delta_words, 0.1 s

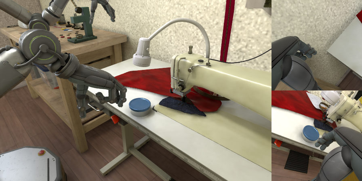R -120 316 456, 1 100 1, 88 -2 48, 100, tips 18 -4 148, 28 114 149, 8 114 149, -12 48 78, -25 47 71. L -208 160 1140, 0 100 0, -92 0 -40, 114, tips 18 13 147, 25 -124 148, 5 -124 149, -15 -125 145, -33 -123 122. Camera 414, -2 50 87, 100 4 0

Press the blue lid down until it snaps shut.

done
